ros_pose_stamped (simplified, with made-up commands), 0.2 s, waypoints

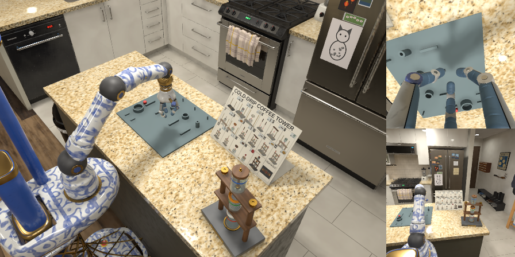R 588 68 151, -2 -3 -100, -70 71 -1, 27, tips 0 -22 147, 19 11 147, -18 11 147. Base. Camera -108 -925 1163, 48 55 -68, 75 -66 0
pose: {position: {x: 0.5880, y: 0.0683, z: 0.1509}, orientation: {x: 0.380, y: -0.925, z: 0.010, w: 0.015}}
gripper: {position: 0.0266}
thumb: {thumb_x: 0.0000, thumb_y: -0.0216, thumb_z: 0.1466}
index: {index_x: 0.0186, index_y: 0.0107, index_z: 0.1467}
middle: {middle_x: -0.0180, middle_y: 0.0107, middle_z: 0.1467}
base: {forward: 0.0000, left: 0.0000, turn_left: 0.000}

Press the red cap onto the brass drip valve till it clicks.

pose: {position: {x: 0.5876, y: 0.0685, z: 0.1511}, orientation: {x: 0.380, y: -0.925, z: 0.010, w: 0.014}}
thumb: {thumb_x: 0.0000, thumb_y: -0.0211, thumb_z: 0.1471}
index: {index_x: 0.0189, index_y: 0.0112, index_z: 0.1468}
middle: {middle_x: -0.0182, middle_y: 0.0109, middle_z: 0.1468}
base: {forward: 0.0005, left: 0.0456, turn_left: 0.001}
